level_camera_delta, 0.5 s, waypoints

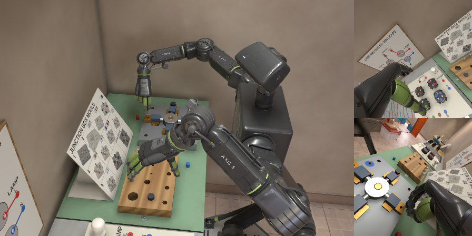R -113 1028 1349, -1 100 0, 6 0 -100, 20, tips 15 29 124, 23 64 125, 6 64 125, -10 43 56, -22 42 51. L -38 702 631, 0 100 0, 100 0 -9, 96, tips 15 12 123, 21 -106 124, 4 -106 125, -13 -107 122, -28 -104 102. Base. Camera 1173, 2 63 77, 100 -3 0

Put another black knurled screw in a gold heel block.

R502505498498501499486t501520494i499489497m500489496r500499500l501499501 L500500500 B499500500
